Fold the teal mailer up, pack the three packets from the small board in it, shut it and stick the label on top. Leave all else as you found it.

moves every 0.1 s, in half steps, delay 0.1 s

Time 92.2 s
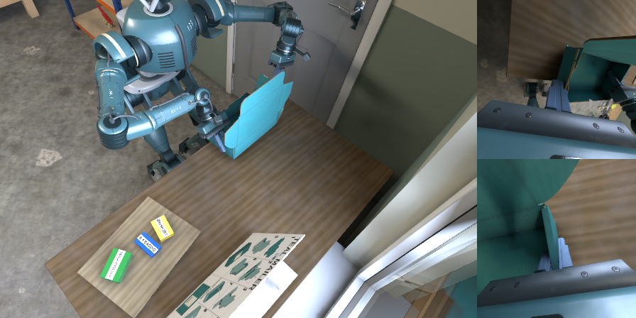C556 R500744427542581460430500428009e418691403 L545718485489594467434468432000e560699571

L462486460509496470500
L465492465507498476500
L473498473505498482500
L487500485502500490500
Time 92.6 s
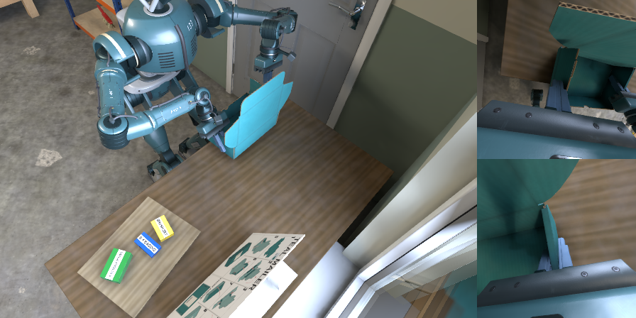C556 R500744427542581460430500428009e418691403 L538716478508596472431485429000e561696555

L496500496500500496500
hold
hold
L500506490492500498514
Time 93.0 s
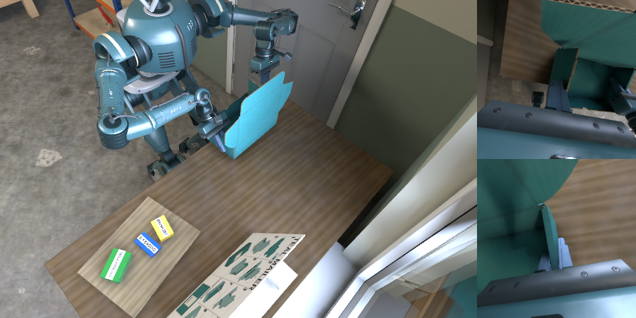C556 R500744427542581460430500428009e418691403 L537716478510596472431487429000e561695554

L501512482484498493529
L501516482482496493500
L499518486484496493535
L499520486484498495500
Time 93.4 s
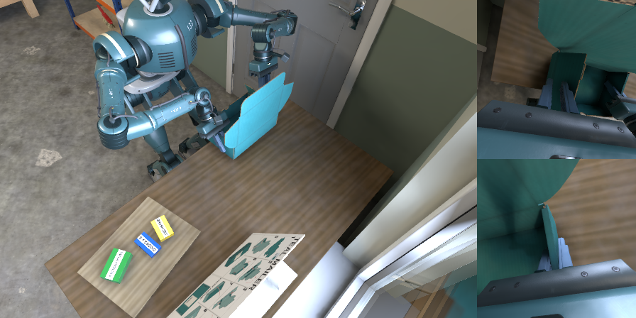C556 R500744427541582459430500429009e419691403 L537719474516591462432482429025e561698556

L499522486484498499531
L499530484478498505500
L497538482476496507509
L497540478486496495500
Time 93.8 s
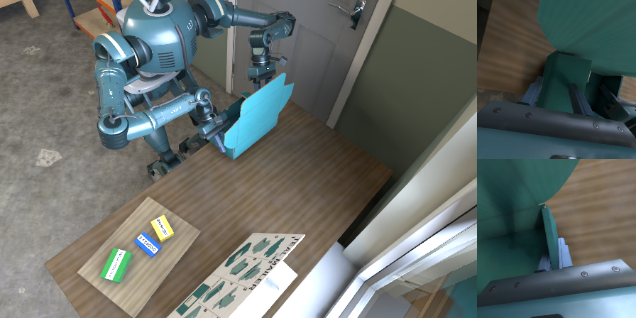C556 R500744427541582459430500429009e419691403 L536725471515584448434469432052e560704563

L501540476501496480496
L505538482509496470500
L508534488511498468489
L512536494513500473500
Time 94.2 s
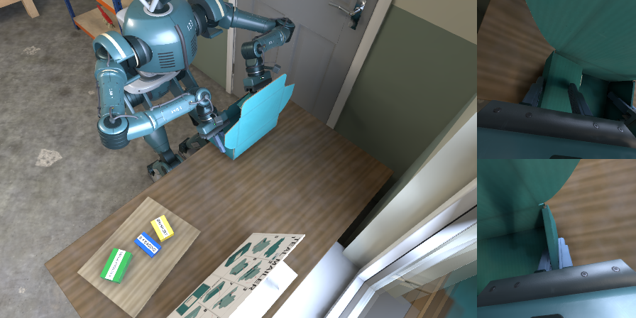C556 R500745427540582460429500429009e419691403 L538732468533581452431485429042e560707555

L512540498515500479489e497504474
L514540507513500487500e498502492
R502506502 L514536511508500494493
L513526513
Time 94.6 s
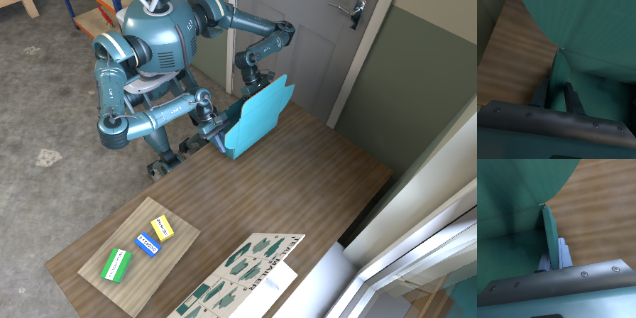C556 R500744427541582459430500429009e419691403 L540739469542581458430499428026e559707552

L512514510504500498496
L510508510
L510504508504498498490
L510502506504496498492
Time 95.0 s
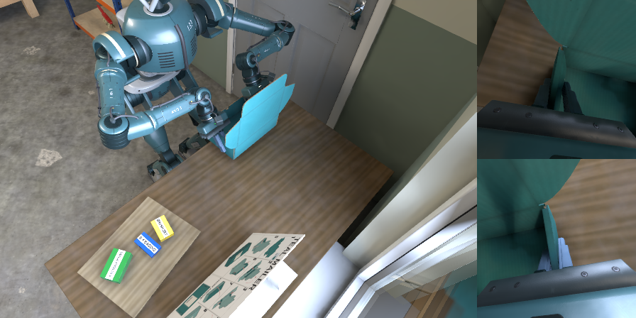C556 R500745427541582460430500428009e419691403 L540739469541581458430499429023e559707554

L510500506504498498490
L510498504504498498490
L510498504504498498490
L508498504504498498490
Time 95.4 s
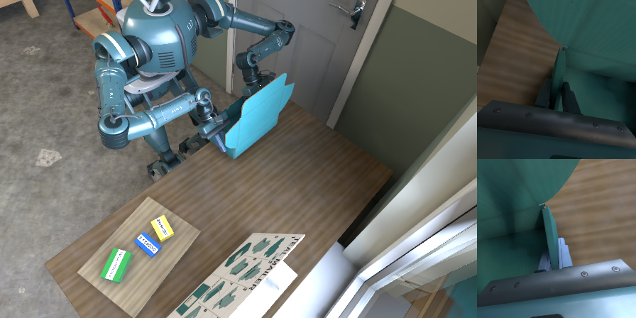C556 R500744428542581459430500429009e419691403 L541739469541581458430498429020e559707554

L508498504504498496490
L508498502504498496490
hold
L506500502502498498491
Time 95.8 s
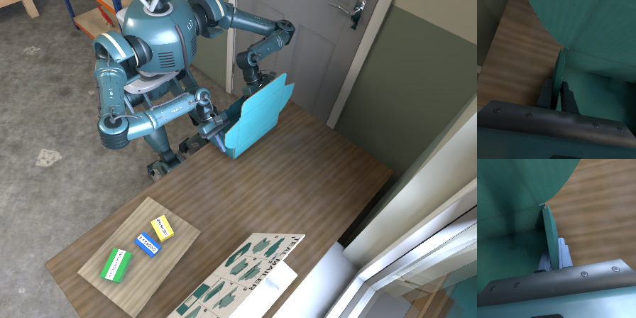C556 R500744427542581460430500429009e419691403 L541738470541581458430499429016e559707554

L504500502502498498492
L504502502502498498493
L504502502502498498493
L504502500502500498493
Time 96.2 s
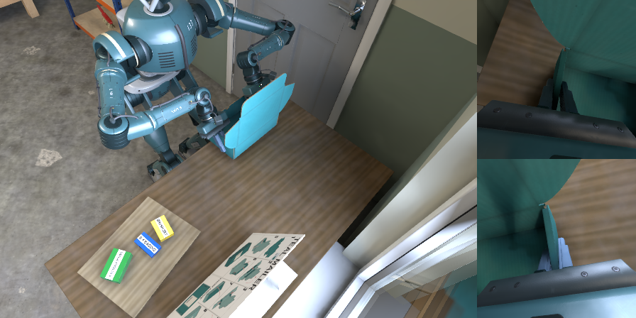C556 R500744427542581459430500429009e419691403 L541738470541581458430498428013e559707554

hold
L502502500
hold
L502502500502498498500
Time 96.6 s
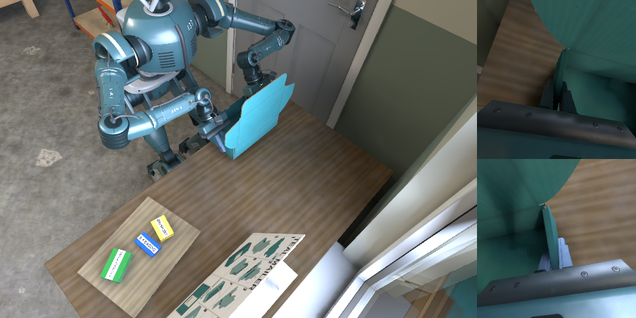C556 R500744427541581459430500429009e419691403 L542738470542581458430499428011e559707555

hold
L502502500502498498510
L502502500502498498503
L500502498
L498510498
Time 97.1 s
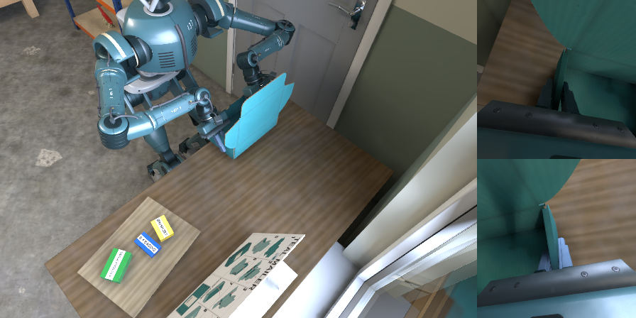C556 R500744427542581459430500428009e419691403 L542738470543581459431500428014e559707554

L500518500
L500520500
L500516500500500500494
hold
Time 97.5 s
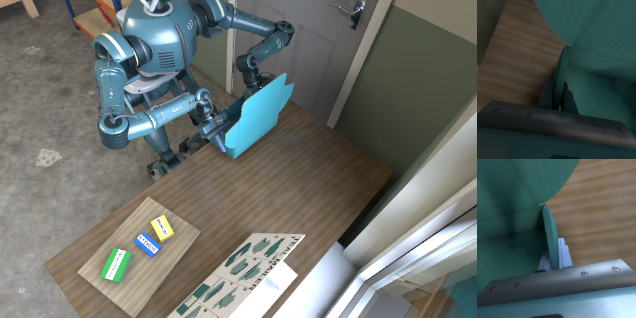C556 R500744427541581459430500429009e419691403 L542741470543581459431500428012e559709554

L500506502502500500494
L500504500502500500494
L498504500502500500495
L498504500502500500495
hold
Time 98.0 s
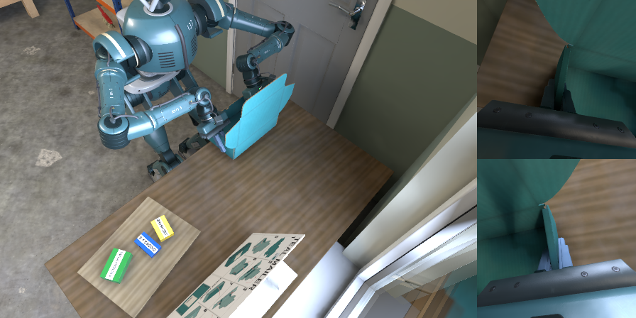C556 R500744427541582460430500429009e419691403 L542741470543581459431501428009e559709554

hold
L498512500500500502509
L498520500
L500524500
L500528500502500500509
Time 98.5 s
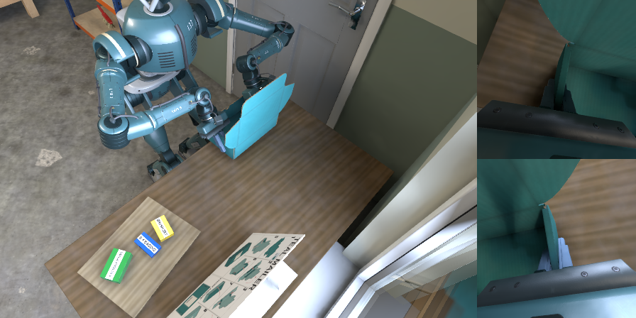C556 R500744427541582459430500429009e419691403 L542743470542581459430500428010e559709555

L500534500
L500538498
L502538498
hold
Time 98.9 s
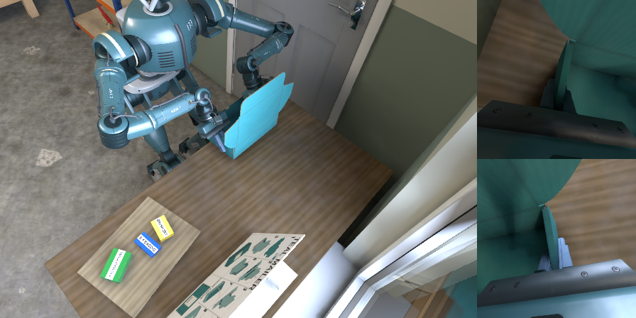C556 R500744427541581459430500429009e419691403 L541744470541582461431501428010e559710554

hold
hold
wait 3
R500506498 L504524496494500496490
R500502498 L504512494494502496500
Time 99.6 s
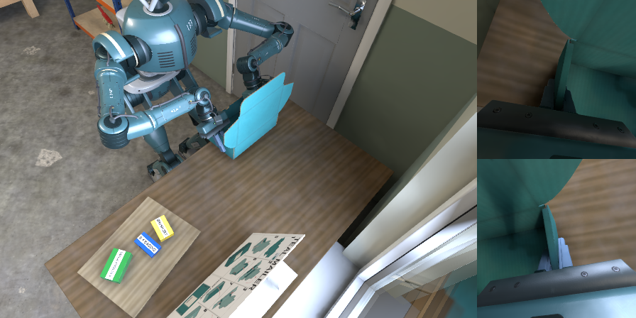C556 R500744427541581459430500429009e419691403 L541744470540583461431500428010e559710554

R500500498 L506502492
R500496498 L506492492496504494500e502490500
L504492494
hold
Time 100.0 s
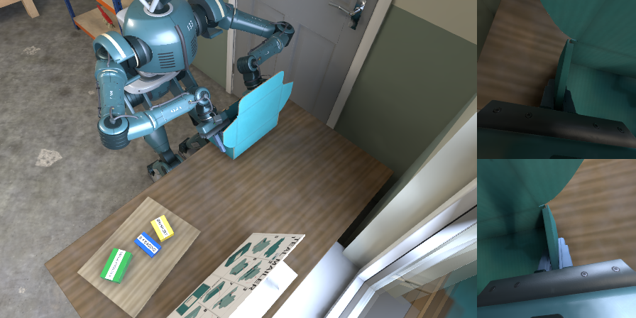C556 R500744427542580458429500429009e419691403 L542743469541582460429501429009e559709554

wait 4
R498502502
hold
R498502502
hold
hold
B500498500
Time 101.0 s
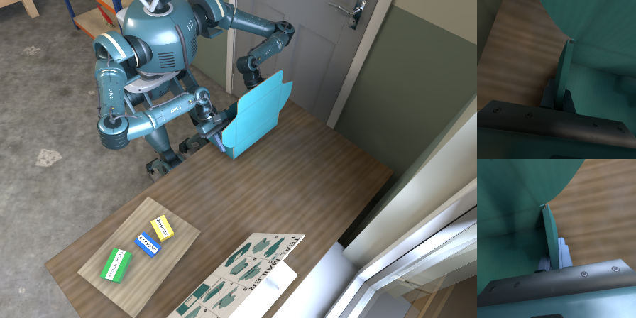C556 R500744427542580458429500429009e418691403 L542743469542581460429501429009e559708554

B501495500
B503490500
B506484500
L502500498498500500500 B507479500
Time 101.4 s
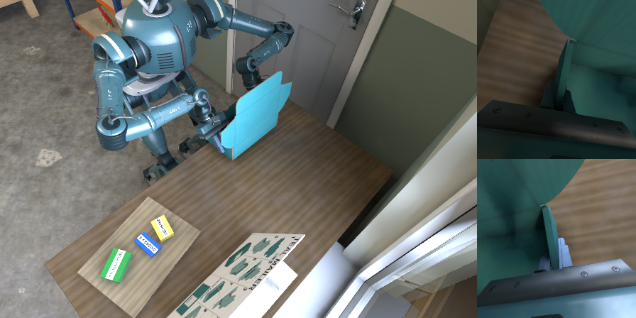C556 R498744424542580458429500429009e416691399 L540743467542581460429501429009e557708550

B508475500
B510471500
B511468500
B511466500
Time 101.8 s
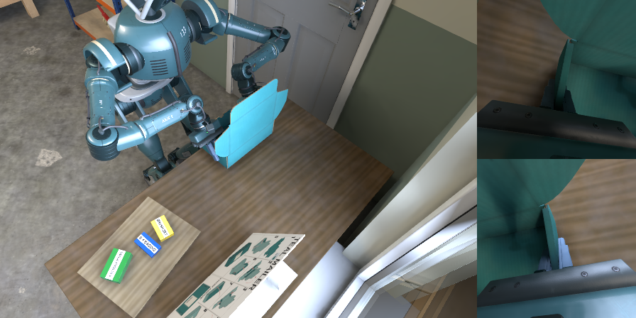C556 R493744413542581458429500430009e411691388 L535743456541582459429501430009e551708539

B511465500
B512464500
B512465500
B511466500
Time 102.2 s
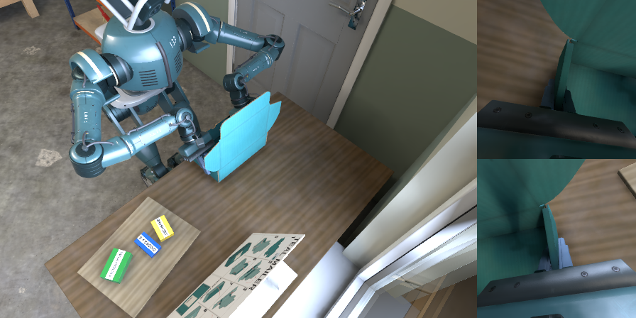C556 R485743399541581458429500430009e403691373 L527743441541582460429501430009e543708524

B510469500
B509472500
B508475500
B507479500
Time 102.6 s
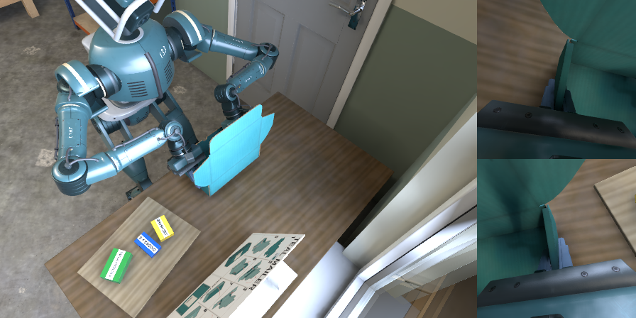C556 R478743386541581458429500429009e397691361 L521743428541582460429501430009e537708512

B506484500
B504489500
B502495500
hold
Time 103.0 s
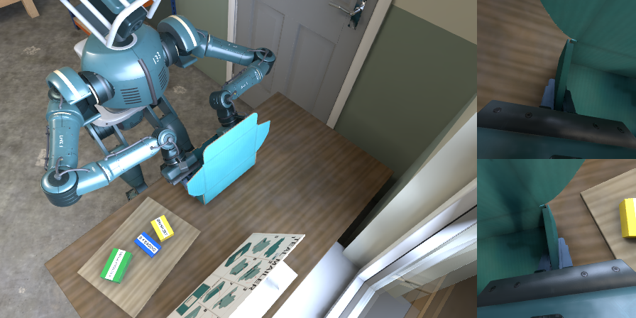C556 R475744380541581458429500429009e395691356 L518743422541582460429501430009e535708507

hold
R500506500500500500500 L500506500500500500500
R500508500500500500510 L500508500500500500510
R500508500500500500507 L500506500500500500506
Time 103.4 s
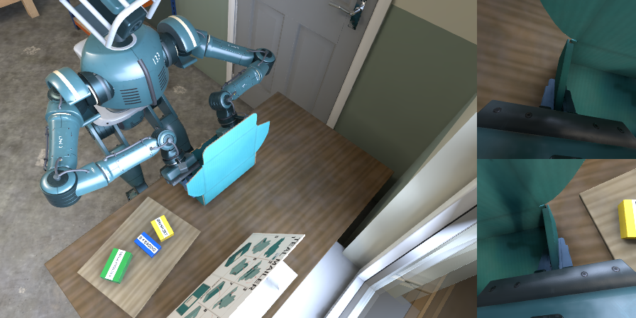C556 R475744380541581458429499430009e395691356 L518743422540582460429500430009e535709508

R500502500500500498513 L500502500500500498516
R500494500500500500500 L500498500500500500500
R498486502502500502500 L498490500502500502500
R496468506508502506500 L496472502506502506500
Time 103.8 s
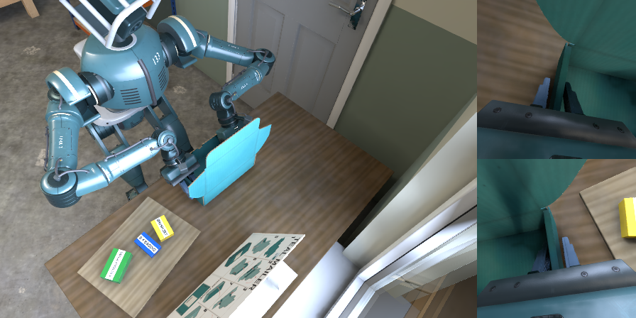C556 R475743380540582459429499429026e395690356 L518743422540583460429500429026e535708507

R492452510513502513500 L492456504510502510500
R485434517519502519500 L486436509515502515500
R475426519523504521504 L483424517519502521500
R464440499519510517500 L492428538515502525500
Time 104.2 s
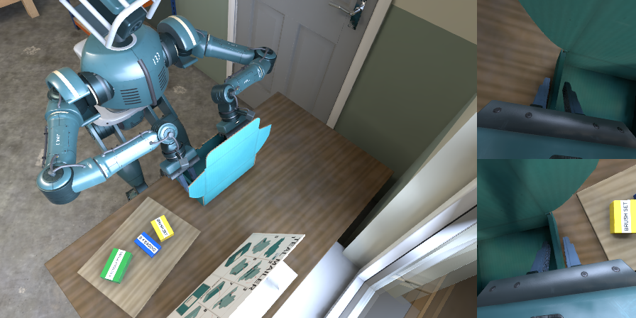C556 R472731383530590468428500431026e395683356 L515731424531589468428500431026e536701503

R457466470514520511508e462478494 L506440558507500526500
R450488444508530506500 L523456573499500526500
R443502426504534502507 L533470579493502524500
R441510420502536500500 L535478576489500522500
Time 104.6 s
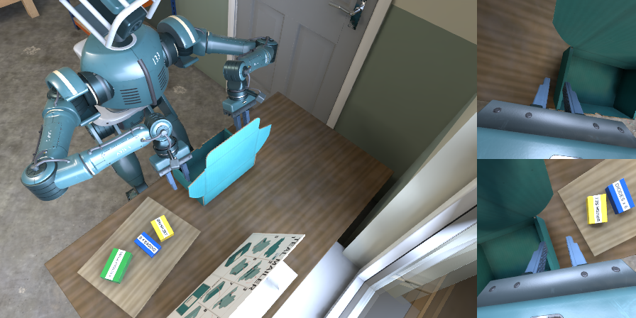C556 R462725375519594473417500444042e384681355 L518719438513595470428488431026e536698521

R441510420502536500507 L531480565491500518500
R441510420502536502500 L524486549493500514500
R441508420502536502507 L515492531496500510500
R441508422502536500500e446504506 L507496514
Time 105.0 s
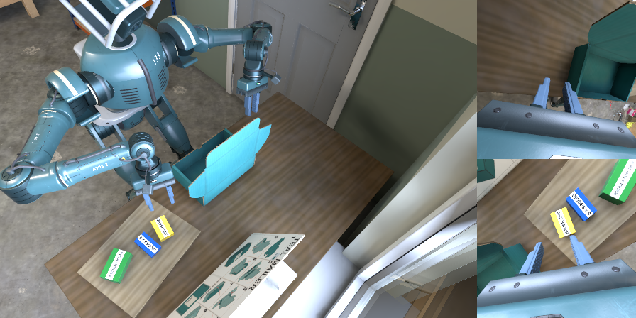C556 R449727357511595471405501469056e370684355 L524716450501593464430475433026e532696538

R441508422502536500508e448498508
R443510422502536502500
R443510422502536502507
R441510424502536500500
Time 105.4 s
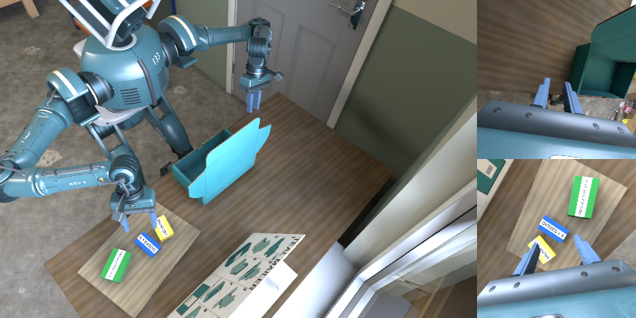C556 R436729340502596471400501496071e360685357 L524715452500593464430474433026e532696539

R445508428502534500503
R454506440502528500500
R466504455500522502500
R477502469500514502500
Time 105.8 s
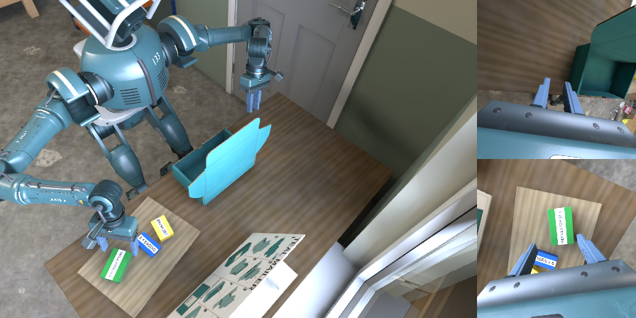C556 R425731326495596473402500520077e355687358 L524715451500593464430474433026e532696539

R485502479500510500500
R492502490
R498500496500502500503
R500500500
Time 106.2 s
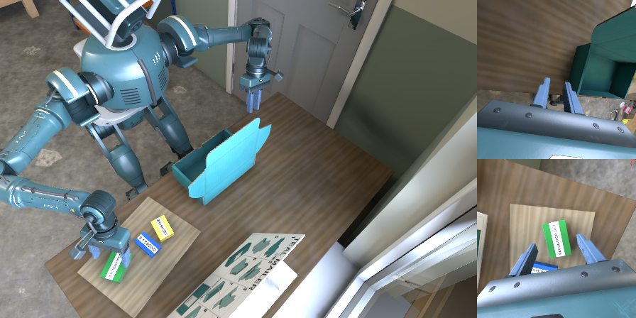C556 R422731322493596473403500526077e355687358 L524715451500593464430474433026e532696539

hold
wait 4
R500498498
hold
hold
